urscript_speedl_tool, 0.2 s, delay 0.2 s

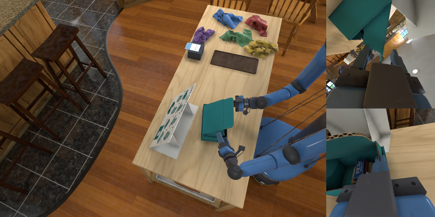R 315 1176 684, -95 28 16, 19 5 98, 2. L 264 1139 440, -11 28 95, -63 -76 15, 60. Base. Camera 1296, -6 87 49, 100 7 0

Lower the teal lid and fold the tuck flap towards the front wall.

speedl(in_tool([0.000, 0.000, 0.000, 0.00, 0.00, 0.00]), a=5) # right
rq_move(255) # right
speedl(in_tool([0.005, 0.000, 0.092, 0.02, -0.02, -0.03]), a=5) # left
rq_move(94) # left
set_base([0.000, 0.000, 0.00])
